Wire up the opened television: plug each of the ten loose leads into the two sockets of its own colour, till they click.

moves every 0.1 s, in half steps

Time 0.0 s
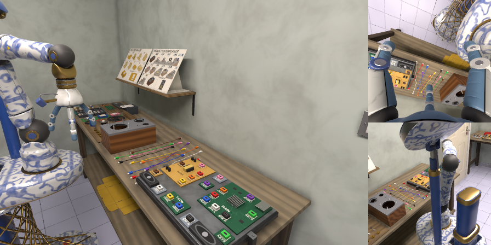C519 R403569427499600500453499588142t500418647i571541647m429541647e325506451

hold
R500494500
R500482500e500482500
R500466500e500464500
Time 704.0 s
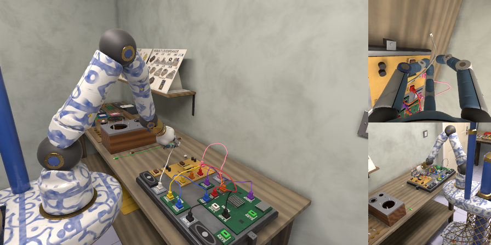C519 R492609483539572558577440522010t500491647i521512647m494504646e457499399

R514490543
R513488545502502501500
R514488543502502501500
R512490543501502498500
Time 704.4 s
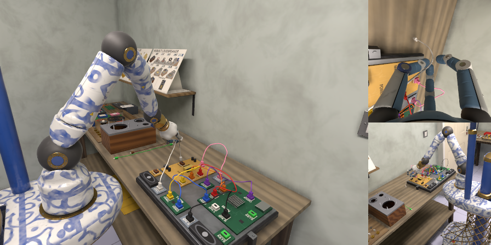C519 R495607493540571558577440520010t500491647i521512647m494504646e456500406

R511490545
R513488545502502501500
R514488543503502503500
R514490543504500506500
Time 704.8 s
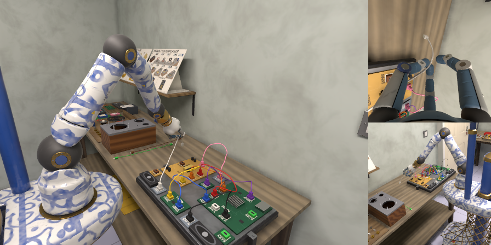C519 R498605503540571558578441519010t500491647i521512647m494504646e455501412

R515490542505500508500
R515490542509500510500
R515488542510500512500
R516490538510500514500
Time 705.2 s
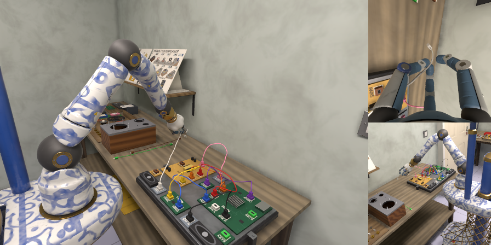C519 R501603512534570563583447515010t500491647i521512647m494504646e457504416

R513490535510500512500
R511492528510500512500
R509494522510498512500
R507496517509498512500
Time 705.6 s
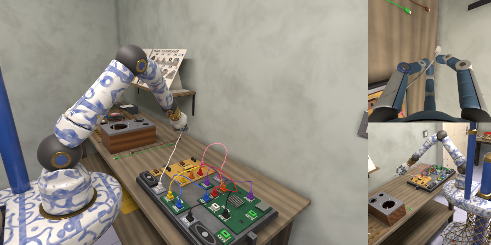C519 R503602519527569568588454512010t500491647i521512647m494504646e462508417

R505496510505500508500
hold
hold
hold
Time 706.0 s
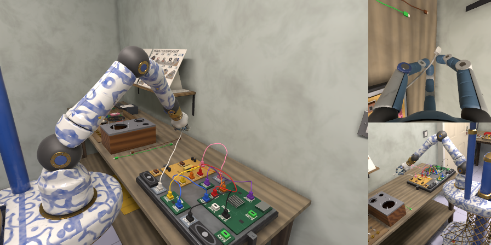C519 R503601519525568569589457511010t500491647i521512647m494504646e463509416

hold
hold
Ri494497500
hold
hold
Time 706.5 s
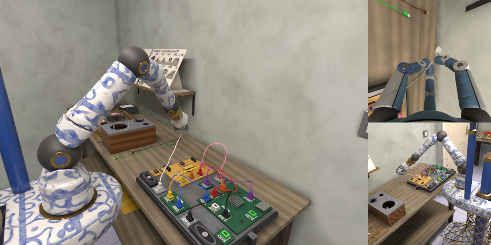C519 R503602519525568569589456511007t500491647i517510647m494504646e463509416

hold
hold
hold
hold
hold
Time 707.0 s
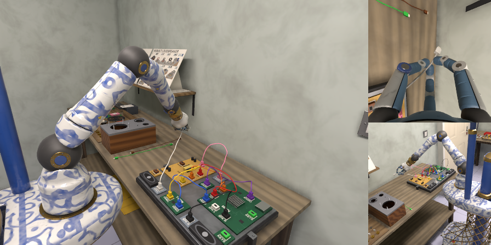C519 R503601519525568569589456511006t500491647i515509647m494504646e463509416

hold
R506500513501498503500
R510500525504494508500
R509500529507494509500
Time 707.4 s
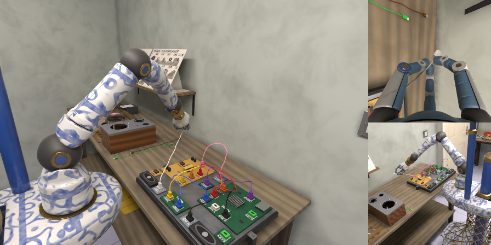C519 R504602523521568570591459513006t500491647i515509647m494504646e464510418

R510500525507496509500
R508500520504496506500
R503498516503496503500
R501498509
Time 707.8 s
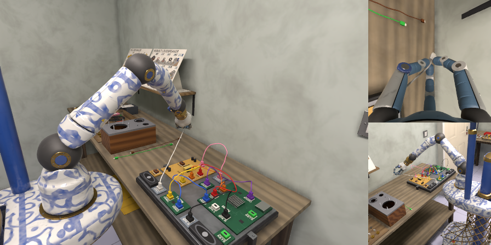C519 R505601527516567573592463514005t500491647i515509647m494504646e468514419

R502500501
R498500493
R496498488
R498498489
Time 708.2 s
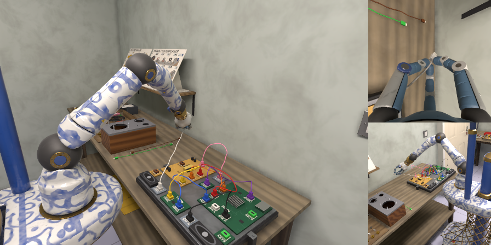C519 R505601525516566573592463514006t500491647i515509647m494504646e468514418

R498500495
hold
R500500500
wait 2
Ri496497500
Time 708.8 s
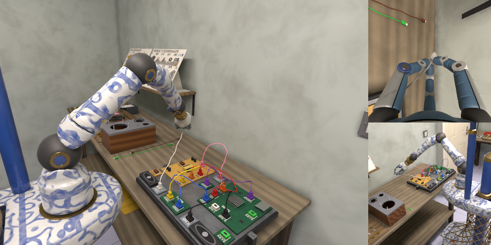C519 R505601525516566573592463514006t500491647i515509647m494504646e469514417

hold
hold
Ri496498500
Ri495498500
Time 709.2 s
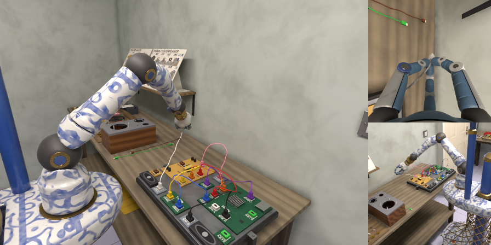C519 R505601525516566573592463514003t500491647i511506647m494504646e469514417

hold
hold
Ri498499499
hold
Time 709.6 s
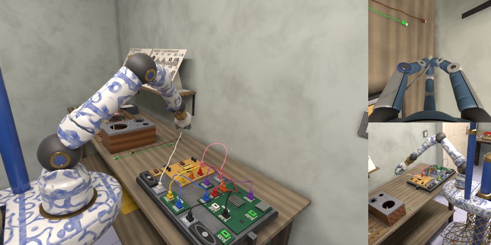C519 R505601525516566573592463514001t500491647i509505648m494504646e469514417

hold
hold
hold
R501488485
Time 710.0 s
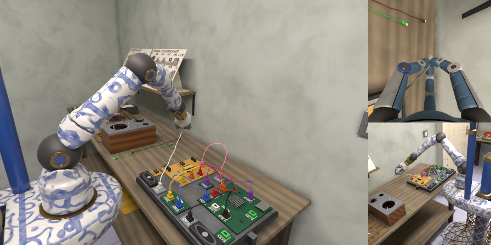C519 R505601525516566573592463514001t500491647i509505648m494504646e469514417

R501474473
R504462461497502501500
R503454456497502503500
R502446448495504507500
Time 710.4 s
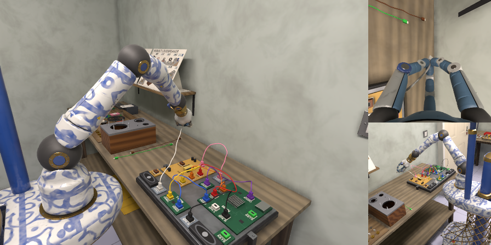C519 R505594518516567572592464513001t500491647i509505647m494504646e464507411

R505440438494508511500
R506434430490510516500
R508432420484514520500
R514432407481520523500
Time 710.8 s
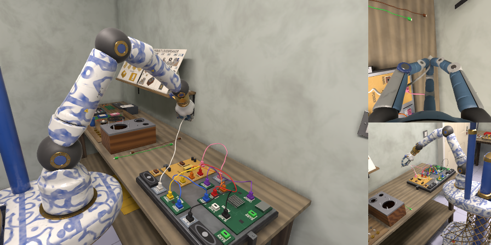C519 R507580502514574566596475508001t500491647i509505647m494504646e450496406

R522438397480524525500
R531450390478528526500
R537458386476528525500
R539464387477528523500
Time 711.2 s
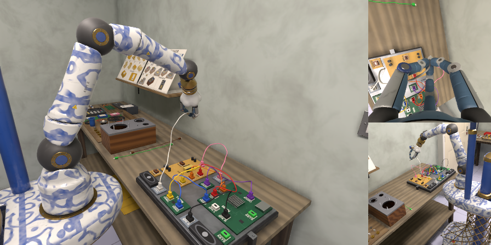C519 R513568478511585552599493491001t500491647i509505647m494504646e442492401

R540466385477530523500
R540470383475530521500
R539476382476530519500
R537490381476532519500
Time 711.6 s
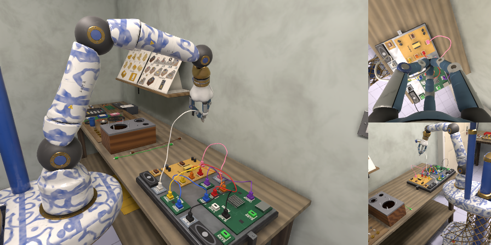C519 R522562452507593535595504469001t500491647i509505647m494504646e443492398

R535506381475532516500
R533522380474532514500
R528536382474532514500
R524552387474532512500
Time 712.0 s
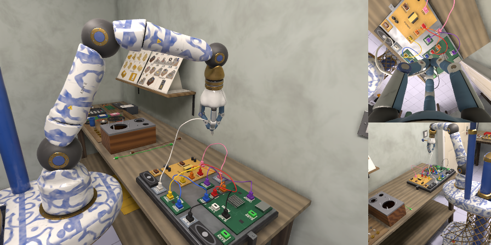C519 R528566426502599517584507446001t500491647i509505647m494504646e448494397

R520564397476528508500
R516582416481522506500
R511598440486516503500
R507604464491510501500
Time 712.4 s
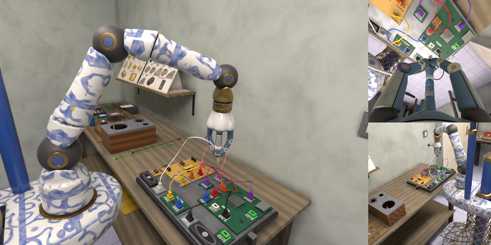C519 R532584407499600503573503432001t500491647i509505647m494504646e455497397

R500598483
R498588493
R498578495
R499566496
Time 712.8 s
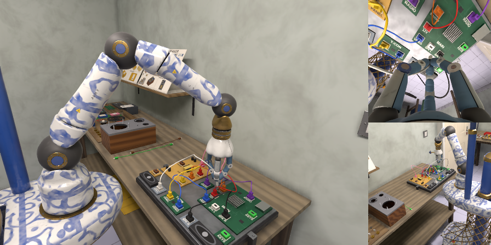C519 R532604404499600501572502430001t500491647i509505647m494504646e461501399

R499556497
R498544499
R499532497
R499518497
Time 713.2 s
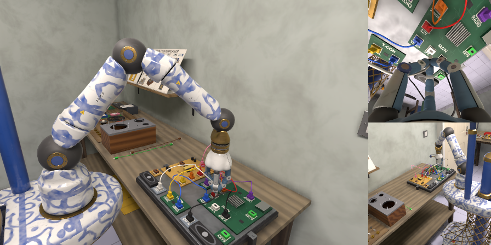C519 R532613404499600501572501430001t500491647i509505647m494504646e465504400

hold
hold
hold
hold
hold
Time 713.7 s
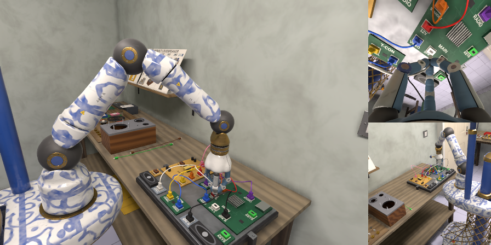C519 R531614404499600501572501430001t500491647i509505647m494504646e466504400

R500504506494486500500
R500508513487472502500
R498510516480458503500
R499510515475448506500
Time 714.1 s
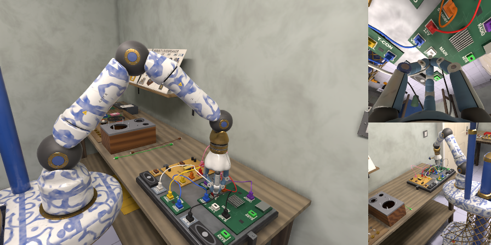C519 R531616406499600492584497446001t500491647i509505647m494504646e466506404

R501510515474446508500
R499512515475450510500
R500512511482464508500
R500512506487478506500
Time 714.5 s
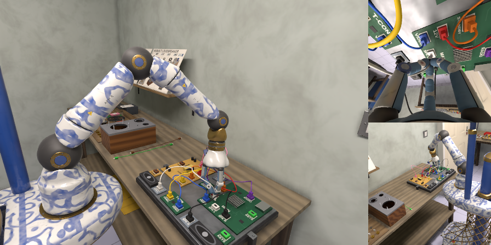C519 R531618408498597474598496479001t500491647i509505647m494504646e468510411

R501512498495488502500
R501510496
R501504496500500500500
hold
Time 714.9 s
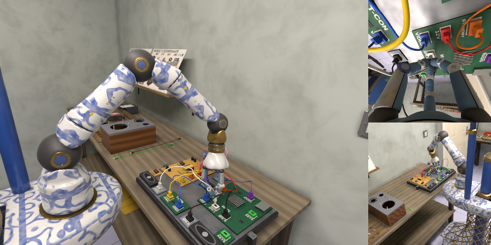C519 R531620407499596472599497485001t500491647i509505647m494504646e469511412

hold
R502502494
R503506491
R503506492
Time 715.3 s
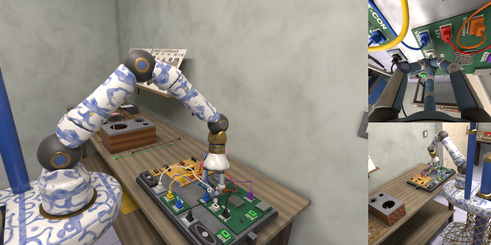C519 R532621407499596472599497485001t500491647i509505647m494504646e469511411

R499504496
R499502496
R501502496
R501502498
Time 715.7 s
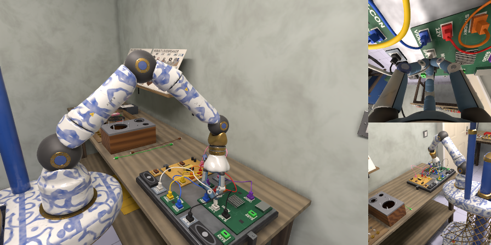C519 R532622406499596472599497485001t500491647i509505647m494504646e470512411

R500502500
R499502502
R499502502500498500500
R497502503500482500500
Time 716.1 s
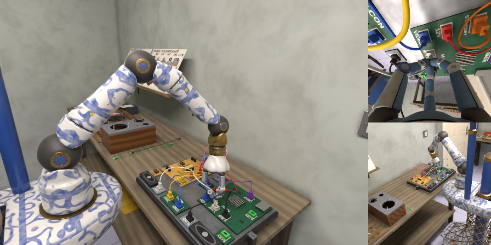C519 R532622406499596472599497485001t500491647i509505647m494504646e470512411

R494502504500468500500m501499499
R495500502500472500500m502498499
R498500499500482500500i497499499m502498498
R500502500i497498499m503497498
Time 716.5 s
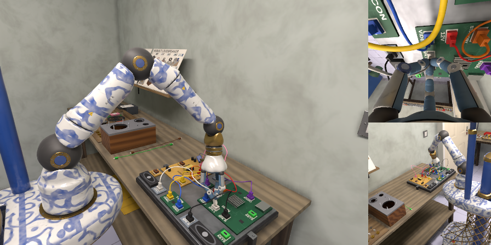C519 R531622406504596472600497504001t500491647i509505647m494504646e468510410

R501502498502500501500i495498498
R503504492512502509500i495497498m503498498
R505504487524502515500i497498498
R508502484530504517500i497499499
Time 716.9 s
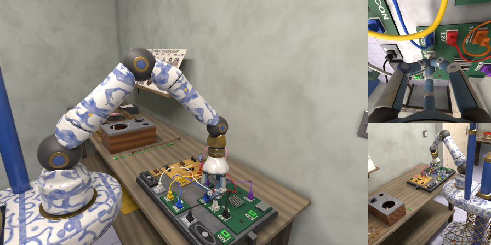C519 R532623406500597478600501504001t500491647i508504647m494503645e470510405

R507502486530504517500i496499498m504500499
R507504486530504517500
R507504486529504515500i495499498m504501500
R501504492512502496500i493499497m504502500
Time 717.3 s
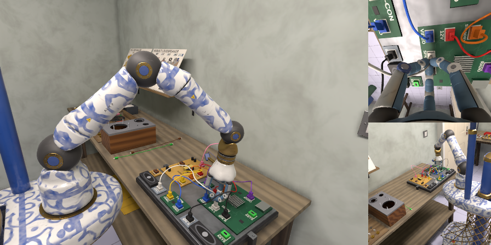C519 R533622404488599499599512502001t500491647i509504647m495502645e476512393

R496504501495502479500i492499497m504503501
R492502505492502482500i490499496m503504501
Ri488498495
Ri494498497m502504500
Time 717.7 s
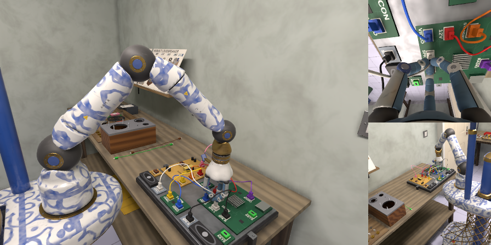C519 R533622403497600499600503501001t500491647i509505648m495503646e472508395

Ri497499499m501503500
Ri495498498m500502500
Ri497498499m500500499
hold
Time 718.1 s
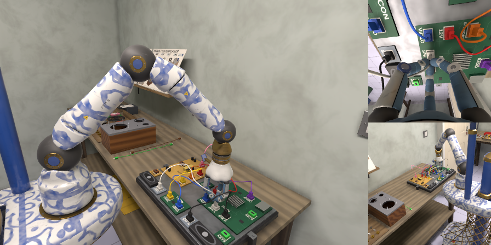C519 R533622403497600499600503501001t500491647i509505648m494504646e472508395

Ri498499499
Ri498498498m501499500
Ri497498498m502499500
R499504502m503498500
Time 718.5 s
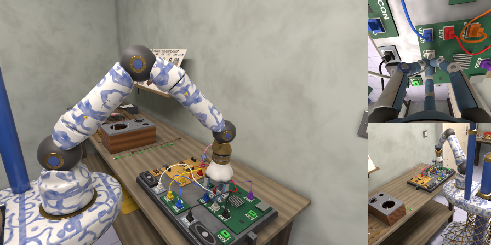C519 R533622403497600499600503501001t500491647i508505647m494503645e472508395

Ri498499499
Rm503498500
R497506501i498500499m503499499
hold
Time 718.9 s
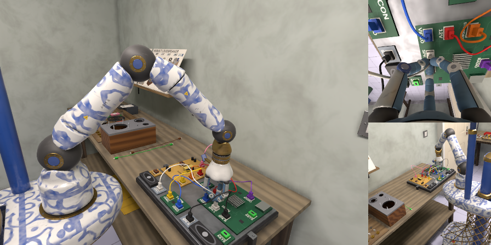C519 R533622403497600499600503501001t500491647i510504647m495503646e472508395

Rm502500499
Rm501500499
Rm500500499
Rm499500499
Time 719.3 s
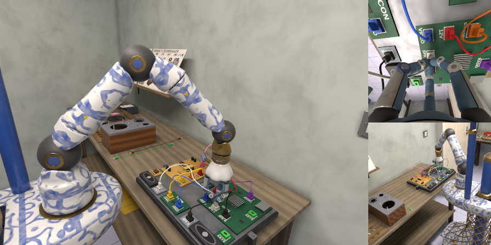C519 R532623403497600499600503501001t500491647i509504647m495503645e472508395

R500504500
R500504500i497499500m499499501
R500506500i495498499m500499501
R499508502i494498499m501498502
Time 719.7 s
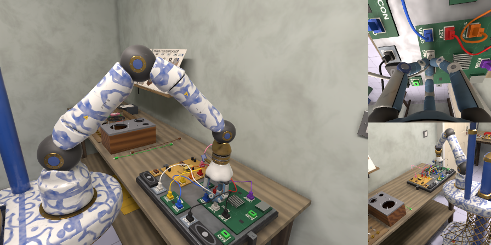C519 R532623403497600499600503501001t500491647i508504647m494503645e472508395

R499510502i493498499
R499512502i492499498m502500502
Ri491500497
Ri491501496m503503501
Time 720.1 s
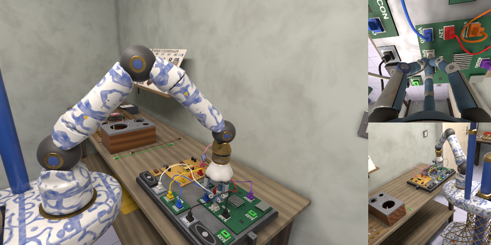C519 R533623403498600499600502501001t500490648i508503648m494502646e472508395

hold
hold
R501516504
R500522506
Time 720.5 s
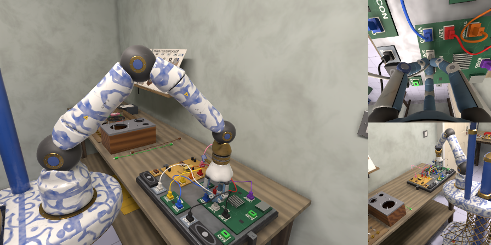C519 R533623403498600499600502501001t500490647i508504648m494503646e472509395

R500528506
R498530506
R497526503t500503499i499499499m500502500
R497524503t500505498i500498498m498501500
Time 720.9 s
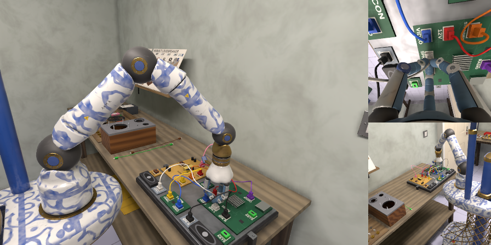C519 R533625404498600499600502501000t500490647i507505647m497501644e473509395

Rt500506497i500498499
Rt500506497m498501502
Rt500507497
Ri498495500
R499518504t500500501i499497500
R499514502i498495500
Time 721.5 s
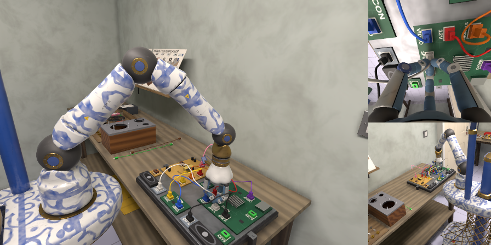C519 R533625404498600499600502501000t500492647i508506647m497502643e473510395

R499508502i498493498
R500502500i497492497
R500498500t500503498i497491496
R498498499t500504497i496490495
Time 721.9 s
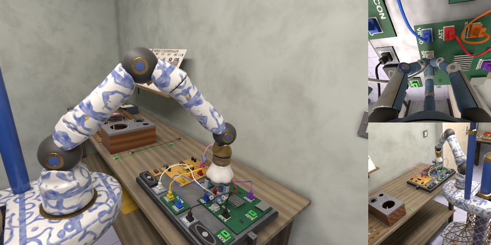C519 R533624403497600499600503501000t500490648i508504647m496502644e473509395

hold
Rt500502499i499500499
Ri498500499
R499498502500504500500i497499498
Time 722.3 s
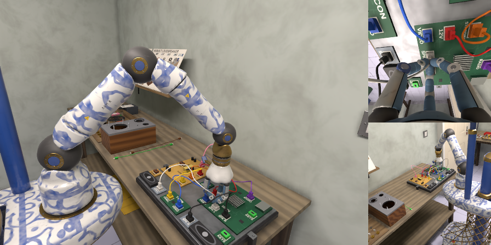C519 R533624403497600499600503501000t500490647i508505647m496503644e473509395

R499498502500528500500i496498497
R499498502500552500500i498498498
R500496500500564500500i499498499
R500496500500568500500
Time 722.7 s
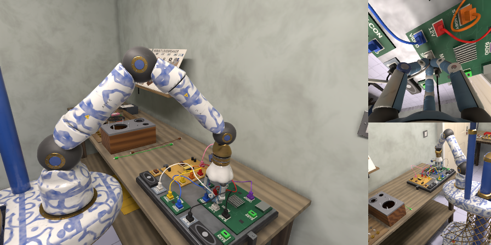C519 R533624403497600500593503462001t500490647i508505647m494503645e472509398

R500496500500568500500
R499498502500566500500i499499500
R499498502500566500500
R500498500500566500500
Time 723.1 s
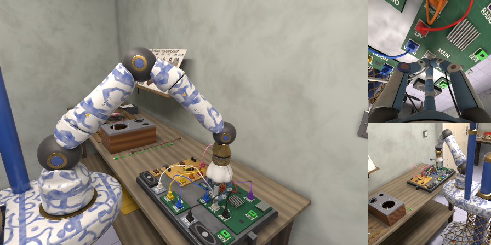C519 R533624404497600501562503422001t500490647i508505647m494503645e471509401

R500500500500566500500
R499500502502560501500
R497500501500538500500
R498500499
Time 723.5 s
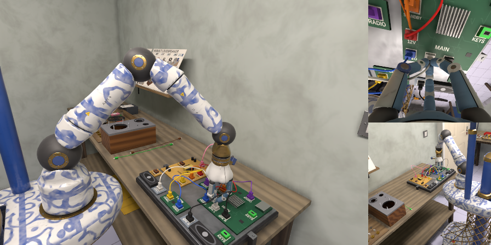C519 R533624404498600502531503405001t500490647i508505647m494503645e470510404

Ri497498498
Ri496496497
R500500500i494495497
Ri493494496
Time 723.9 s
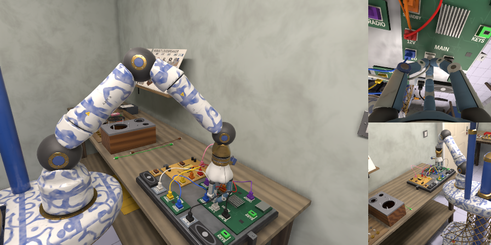C519 R533624404498600502530502405001t500490647i508505647m494503645e470510405

Ri492494496
Rt500494499i505502500m495503500
hold
Rt500494499
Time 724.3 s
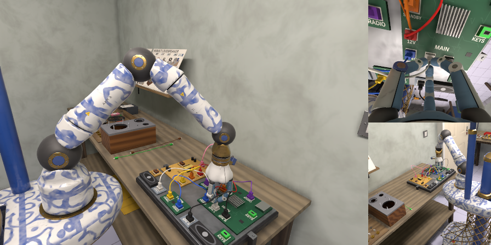C519 R533624404498600502531502405009t500485646i511506647m490505645e470510405

Rt500493500i504503500m495503500
Rt500491500i504503499m495503500
Ri504503499m495504500
Ri505503499m494504501
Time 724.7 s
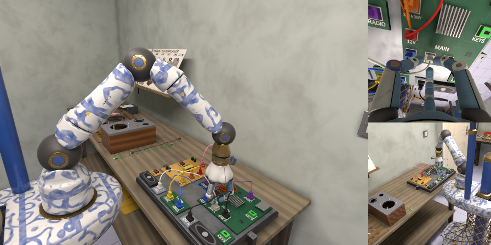C519 R533624404498600502531502405023t500476646i515509646m485509645e470510405

Ri506504500m493504501
Rm494503501
hold
hold
hold
